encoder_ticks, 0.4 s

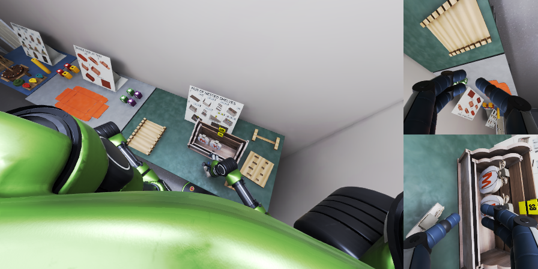R joints -41 -25 113 19 -79 36, 317 7 169, 57 32 -76, 82 -18 55, 31, tips 0 -25 145, 12 23 146, -12 24 146. L joints 55 -12 126 -29 -80 -92, 301 573 318, 45 30 -84, -68 73 -11, 14, tips 0 16 145, 12 -16 147, -12 -15 147. Torso joints 838. Base. Camera 91 14 1021, 41 9 -91, 21 -98 0
1581,1768,3334,2267,1152,2454,31,0,-25,145,12,23,146,-12,24,146,2669,1913,3487,1721,1137,1002,14,0,16,145,12,-16,147,-12,-15,147,838,0,0,2048

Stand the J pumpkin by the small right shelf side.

1575,1829,3316,2399,1073,2874,32,0,-26,145,12,23,146,-12,24,146,2669,1914,3486,1721,1137,1002,15,0,16,145,12,-15,147,-12,-15,147,838,0,0,2048
